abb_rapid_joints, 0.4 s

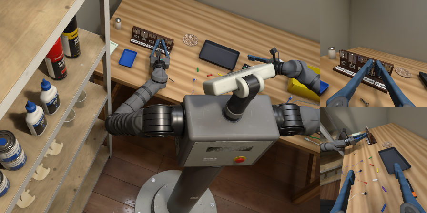R joints 9 81 -23 125 -86 37 -43, 474 -249 168, 47 69 -55, 82 -57 -2, 124. L joints 21 28 -46 96 -40 -43 -83, 687 154 85, 99 -10 -3, -10 -99 0, 6. Camera -526 396 1495, 50 -13 -86, -7 -99 11
T_ROB_R: MoveAbsJ [9.1,80.9,-23.5,124.7,-86.2,36.7,-43.2], vmax, fine, tool0;
T_ROB_R: g_MoveTo 124.0;
T_ROB_L: MoveAbsJ [21.5,27.9,-46.1,95.6,-39.6,-43.2,-83.4], vmax, fine, tool0;
T_ROB_L: g_MoveTo 6.4;

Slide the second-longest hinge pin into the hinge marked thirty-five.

T_ROB_R: MoveAbsJ [9.1,80.9,-23.5,124.7,-86.1,36.7,-43.3], vmax, fine, tool0;
T_ROB_L: MoveAbsJ [23.4,26.5,-46.0,92.2,-41.0,-41.5,-82.8], vmax, fine, tool0;
T_ROB_L: g_MoveTo 7.7;
